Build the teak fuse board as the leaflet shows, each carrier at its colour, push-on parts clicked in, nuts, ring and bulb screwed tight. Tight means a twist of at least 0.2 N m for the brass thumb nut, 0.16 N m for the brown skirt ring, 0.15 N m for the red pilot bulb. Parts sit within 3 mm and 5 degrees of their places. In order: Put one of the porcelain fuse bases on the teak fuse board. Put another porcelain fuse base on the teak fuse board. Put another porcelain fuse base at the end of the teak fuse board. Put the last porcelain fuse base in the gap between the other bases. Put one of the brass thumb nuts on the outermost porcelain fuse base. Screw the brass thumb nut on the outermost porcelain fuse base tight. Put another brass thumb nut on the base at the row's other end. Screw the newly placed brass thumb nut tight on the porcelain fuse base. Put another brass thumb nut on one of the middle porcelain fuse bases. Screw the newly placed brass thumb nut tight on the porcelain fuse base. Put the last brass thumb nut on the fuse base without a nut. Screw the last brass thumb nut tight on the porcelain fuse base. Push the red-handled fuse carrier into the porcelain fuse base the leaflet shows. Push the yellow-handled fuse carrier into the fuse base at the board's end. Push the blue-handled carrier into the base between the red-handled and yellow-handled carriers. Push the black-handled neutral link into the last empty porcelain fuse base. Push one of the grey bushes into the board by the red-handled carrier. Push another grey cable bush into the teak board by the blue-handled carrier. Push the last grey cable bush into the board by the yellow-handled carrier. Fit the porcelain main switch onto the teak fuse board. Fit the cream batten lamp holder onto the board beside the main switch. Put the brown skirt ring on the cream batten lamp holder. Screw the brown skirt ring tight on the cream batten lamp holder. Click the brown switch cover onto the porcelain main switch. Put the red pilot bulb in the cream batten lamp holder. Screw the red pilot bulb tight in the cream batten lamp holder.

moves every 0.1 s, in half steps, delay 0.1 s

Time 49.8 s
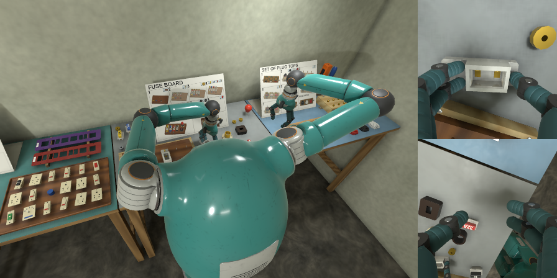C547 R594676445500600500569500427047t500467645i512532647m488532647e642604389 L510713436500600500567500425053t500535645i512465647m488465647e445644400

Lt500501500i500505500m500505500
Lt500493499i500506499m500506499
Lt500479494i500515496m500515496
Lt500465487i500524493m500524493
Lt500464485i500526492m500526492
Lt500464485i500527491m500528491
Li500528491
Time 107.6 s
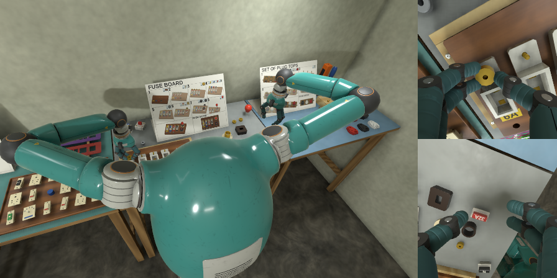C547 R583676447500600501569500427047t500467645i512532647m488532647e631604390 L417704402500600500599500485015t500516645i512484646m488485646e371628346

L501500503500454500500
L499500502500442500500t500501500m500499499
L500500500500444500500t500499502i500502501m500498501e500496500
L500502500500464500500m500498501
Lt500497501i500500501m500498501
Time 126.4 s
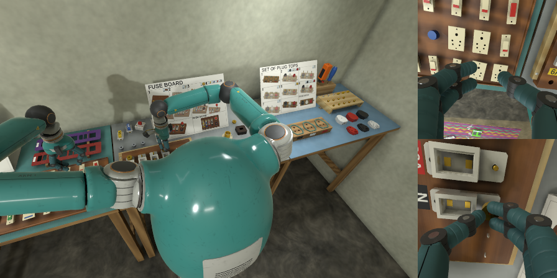C547 R456700414500600501459499591002t500489645i512508646m488509646e526634438 L378676369500600500590500543025t500522645i512479646m488479646e377604295

R498510499500624500500i500505502
R500510500500624500500
R499510502499624502500i500505503
R499510502499624502500i500506503m500503503
R499510502500624500500
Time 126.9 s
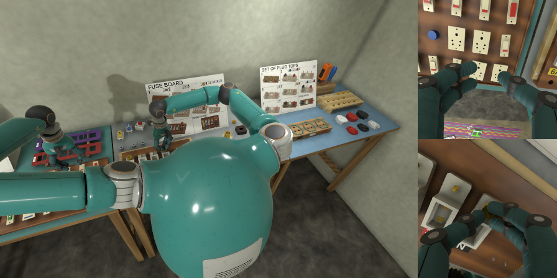C547 R455700414500600500573500568002t500489645i512508646m488509646e526636438 L378676369500600500590500543025t500522645i512479646m488479646e377604295

R501512503500622500500
R501512503499622502500m500504502
R503512503499624502500i500506502e506524500
R503512503500624500500i500507502m500505502
R504512501500624500500
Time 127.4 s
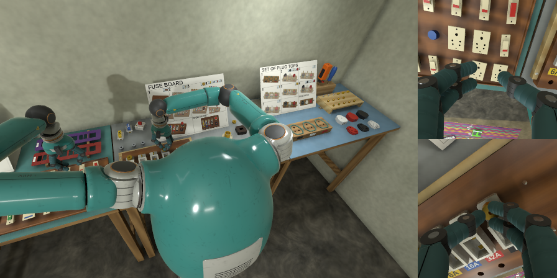C547 R454700416499600500597501475002t500489645i512509646m488509646e526638438 L378676369500600500590500543025t500522645i512479646m488479646e377604295

R506512502500622500500
R506512500499624502500
R506512500500624500500i500507503m500505503
R506512500500622500500m500506503
R505512498500616500500i500508503
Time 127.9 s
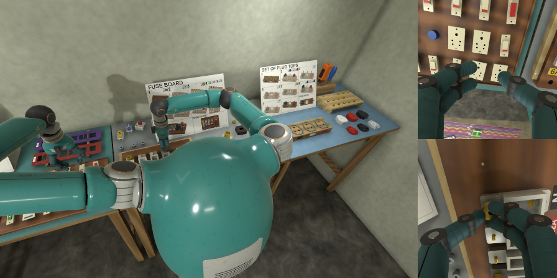C547 R455700416499600500519500402003t500489645i512509646m488509646e528641438 L378676369500600500590500543025t500522645i512479646m488479646e377604295

R505512498500576500500
hold
Ri500508503
Rm500506502
hold
R501504498
R501496498501492498500i500509503
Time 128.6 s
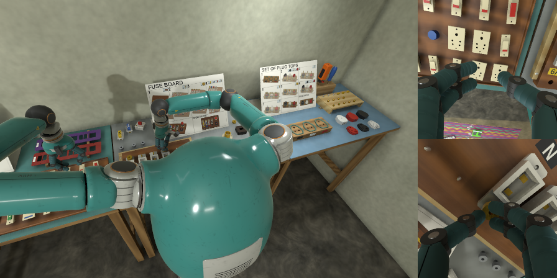C547 R456700416499600501465500406003t500489645i512509646m488509646e528643438 L378676369500600500590500543025t500522645i512479646m488479646e377604295

R499496497501452498500i500508503m500506502
R496498499500406500500m500501501
R496500500498384499500i500497499m500497499
R496500500499380497500i500494497m500495498
R494500498501380498500i500493497
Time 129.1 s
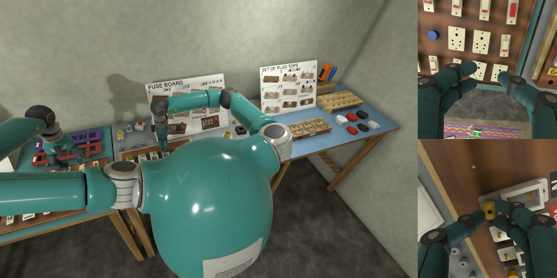C547 R455699416500600500532500405008t500489645i512516649m488513648e527640438 L378676369500600500590500543025t500522645i512479646m488479646e377603295

R495500496500378500500
R500502496498378499500
R500502496498378499500i500499500
R499500497500380500500
R500500496500378500500
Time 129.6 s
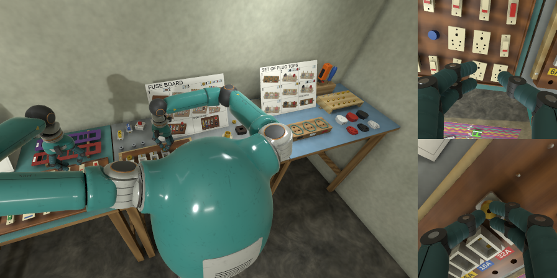C547 R455699415500600500599500488004t500489645i512510646m488510647e526637438 L378676369500600500590500543025t500522645i512479646m488479646e377603295

R501500496501378498500
R502500494499378497500
R501500496498378499500
R503502497500378500500
R504500500500380500500
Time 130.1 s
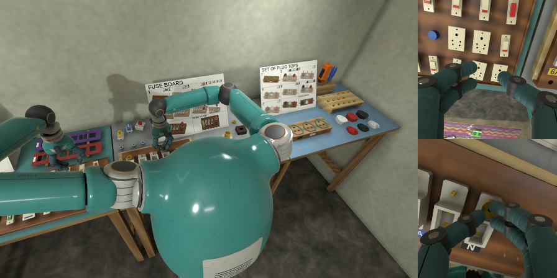C547 R455699414500600500563500578004t500489645i512510647m488510647e526635438 L377676369500600500590500543025t500522645i512479646m488479646e377603295

R504500500498380499500
R504500500499378497500
R506502502501376498500
R505502504500378500500
R503500503498378499500
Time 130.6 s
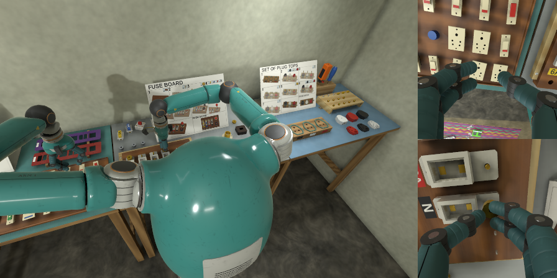C547 R456699414501600500447500585004t500489645i512510647m488510647e527633438 L377676369500600500590500543025t500522645i512479646m488479646e377603295

R501500503498380499500
R501502503500388500500
R501508503500428500500
R502514501500480500500
R501512498500546500500
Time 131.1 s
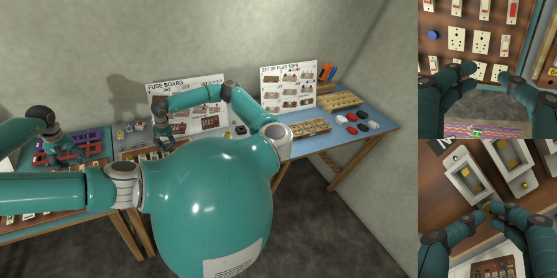C547 R457700415500600500401500516004t500489645i512510647m488510647e527633438 L378676369500600500590500543025t500522645i512479646m488479646e377603295

R501510496500596500500
R500510496500618500500
R500510496498622499500i500502501
R499510497498624499500
R499510497498626499500i500503502
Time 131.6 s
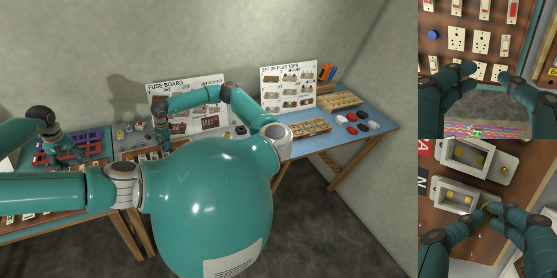C547 R456700414499600500439499580002t500489645i512508646m488510646e527634438 L378676369500600500590500543025t500522645i512479646m488479646e377604295

R499510497498626499500i500504502m500501502e499520497
R498510499498626499500e499520497
R498510499500624500500i500504502e499518497
R498510499500624500500i500505502e498516499
R498510499499622502500
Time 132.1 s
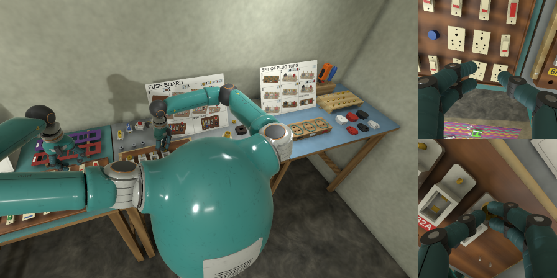C547 R455700414500600500547500588002t500489645i512508646m488509646e526637437 L378676369500600500590500543025t500522645i512479646m488479646e377604295

R499512502499624502500m500502502
R501512503500624500500
R501512503498624499500i500505502
R501512503499626502500m500503502
R501512503499624502500
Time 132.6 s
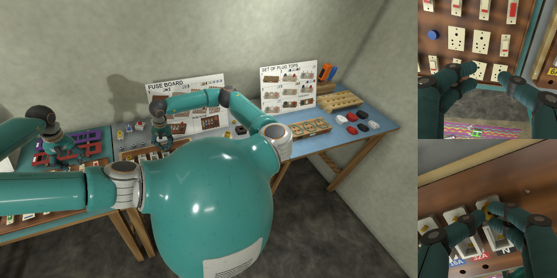C547 R455700415500600500599500486003t500489645i512509646m488509646e527640437 L378676369500600500590500543025t500522645i512479646m488479646e377604295

R503512503500624500500i500505502
R503512503500624500500m500504502
R504512501500624500500i500506502
R506512502500624500500
R506512500500624500500m500504502
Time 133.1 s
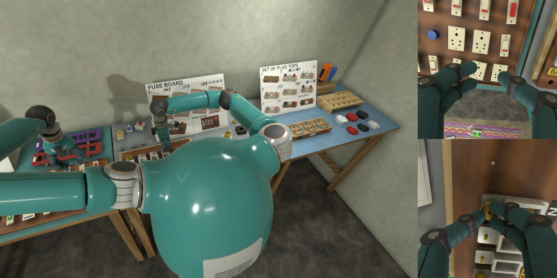C547 R455700416499600500530500405003t500489645i512509646m488509646e528643437 L378676369500600500590500543025t500522645i512479646m488479646e377604295

R506512500501616498500
R504512500501576498500m500504502
Ri500506502
Ri500506503m500504502
hold
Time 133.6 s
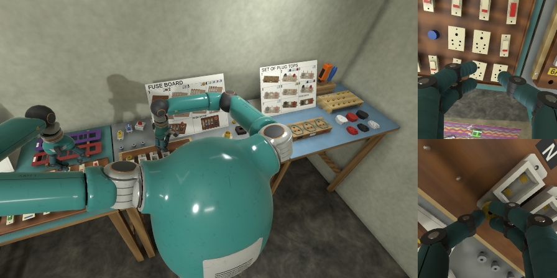C547 R456700416500600500466500406003t500489645i512510646m488510646e528645437 L378676369500600500590500543025t500522645i512479646m488479646e377604295

hold
R503504499
R503496499501494498500m500505502
R501496498500452500500m500504502
R496498499500408500500m500501500
R496500500500386500500i500497499m500497499
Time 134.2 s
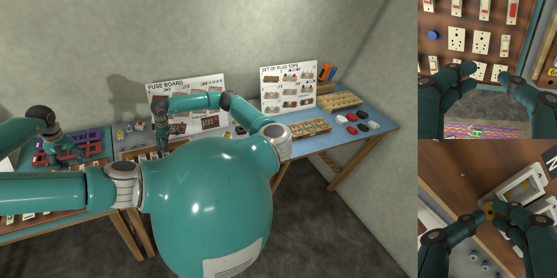C547 R456700416500600500500500400008t500489645i512515649m488514648e528643438 L378676369500600500590500543025t500522645i512479646m488479646e377603295

R496500500500380500500i500495497
R496500499499378497500i500495498m500497499
R497500497499378497500
R495500496500380500500
R497500497500378500500
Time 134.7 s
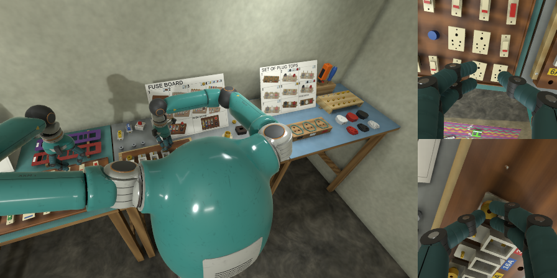C547 R455699416500600500584500446004t500489645i512510647m488510647e527640438 L377676369500600500590500543025t500522645i512479646m488479646e377603295

R500502496500378500500
R501502496498378499500e500500500
R501500496498378499500
R502500494500378500500
R501500496500378500500
